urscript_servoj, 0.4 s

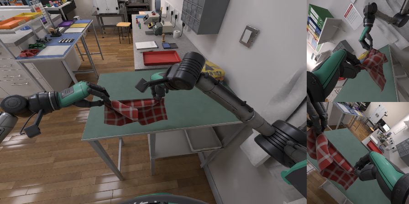R joints 41 36 -42 131 30 -94 44, 428 -75 1091, 10 2 -99, 96 25 10, 0, tips 17 43 123, 22 57 126, 4 55 125, -13 50 122, -27 51 110. L joints 7 48 -8 116 111 -51 -59, 427 119 1092, 25 -62 -74, -27 69 -67, 0, tips 16 -48 121, 22 -57 126, 4 -54 125, -13 -51 122, -27 -52 109. Torso joints 364. Base. Head -8 45. Camera 92 -11 1423, 68 -10 -72, -14 -99 0
servoj([0.7077, 0.6329, -0.7312, 2.2907, 0.5273, -1.6412, 0.7696]) # right
rq_move(255) # right
set_thumb([0.017, 0.043, 0.123]) # right
set_index([0.022, 0.057, 0.126]) # right
set_middle([0.004, 0.055, 0.125]) # right
set_ring([-0.013, 0.050, 0.122]) # right
set_little([-0.027, 0.051, 0.110]) # right
servoj([0.1219, 0.8369, -0.1468, 2.0221, 1.9446, -0.8831, -1.0214]) # left
rq_move(255) # left
set_thumb([0.016, -0.048, 0.121]) # left
set_index([0.022, -0.057, 0.126]) # left
set_middle([0.004, -0.054, 0.125]) # left
set_ring([-0.013, -0.051, 0.122]) # left
set_little([-0.027, -0.052, 0.109]) # left
set_torso([0.364])
set_base([0.000, 0.000, 0.0000])
set_head([-0.1398, 0.7848])

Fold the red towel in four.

servoj([0.7076, 0.6335, -0.7305, 2.2895, 0.5291, -1.6390, 0.7661]) # right
set_thumb([0.018, 0.066, 0.112]) # right
set_index([0.020, 0.040, 0.119]) # right
set_middle([0.005, 0.048, 0.121]) # right
set_ring([-0.013, 0.049, 0.122]) # right
servoj([0.1210, 0.8377, -0.1445, 2.0217, 1.9452, -0.8836, -1.0225]) # left
set_thumb([0.018, -0.065, 0.112]) # left
set_index([0.020, -0.042, 0.120]) # left
set_middle([0.005, -0.047, 0.121]) # left
